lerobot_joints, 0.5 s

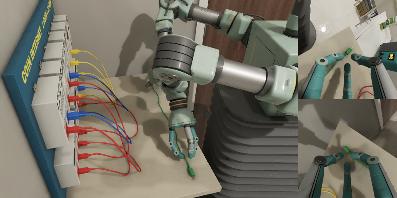R joints 106 25 -132 121 115 -119 29, 448 -294 896, 20 -68 -70, -20 67 -71, 23, tips 0 -19 147, 17 10 146, -17 10 147. L joints 108 1 -132 114 146 -104 54, 330 161 896, -19 68 -71, -19 68 71, 23, tips 0 19 146, 17 -10 147, -17 -10 146. Torso joints 339. Base. Camera 450 703 1504, 1 -81 -58, -100 -2 0
{"right_j1.pos": 105.7, "right_j2.pos": 25.1, "right_j3.pos": -132.4, "right_j4.pos": 120.6, "right_j5.pos": 114.6, "right_j6.pos": -119.4, "right_j7.pos": 29.4, "right_grip.pos": 16, "right_thumb_x.pos": 0.0, "right_thumb_y.pos": -19.4, "right_thumb_z.pos": 146.7, "right_index_x.pos": 16.5, "right_index_y.pos": 9.8, "right_index_z.pos": 146.2, "right_middle_x.pos": -16.9, "right_middle_y.pos": 9.8, "right_middle_z.pos": 146.6, "left_j1.pos": 108.4, "left_j2.pos": 0.9, "left_j3.pos": -132.1, "left_j4.pos": 114.1, "left_j5.pos": 146.2, "left_j6.pos": -103.9, "left_j7.pos": 54.0, "left_grip.pos": 16, "left_thumb_x.pos": 0.0, "left_thumb_y.pos": 19.2, "left_thumb_z.pos": 146.5, "left_index_x.pos": 16.6, "left_index_y.pos": -9.8, "left_index_z.pos": 146.8, "left_middle_x.pos": -17.1, "left_middle_y.pos": -9.6, "left_middle_z.pos": 146.4, "t1.pos": 339.3, "forward.pos": 0.0, "left.pos": 0.0, "turn_left.pos": 0.0}

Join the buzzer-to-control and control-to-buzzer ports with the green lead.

{"right_j1.pos": 102.9, "right_j2.pos": 28.7, "right_j3.pos": -131.9, "right_j4.pos": 119.9, "right_j5.pos": 110.5, "right_j6.pos": -120.5, "right_j7.pos": 27.4, "right_grip.pos": 16, "right_thumb_x.pos": 0.0, "right_thumb_y.pos": -19.6, "right_thumb_z.pos": 147.0, "right_index_x.pos": 16.7, "right_index_y.pos": 9.5, "right_index_z.pos": 146.1, "right_middle_x.pos": -17.0, "right_middle_y.pos": 10.2, "right_middle_z.pos": 146.4, "left_j1.pos": 106.6, "left_j2.pos": 2.7, "left_j3.pos": -133.4, "left_j4.pos": 116.5, "left_j5.pos": 141.7, "left_j6.pos": -103.2, "left_j7.pos": 54.5, "left_grip.pos": 16, "left_thumb_x.pos": 0.0, "left_thumb_y.pos": 19.9, "left_thumb_z.pos": 147.1, "left_index_x.pos": 16.9, "left_index_y.pos": -10.0, "left_index_z.pos": 147.0, "left_middle_x.pos": -17.4, "left_middle_y.pos": -9.8, "left_middle_z.pos": 146.5, "t1.pos": 339.3, "forward.pos": 0.0, "left.pos": 0.0, "turn_left.pos": 0.0}
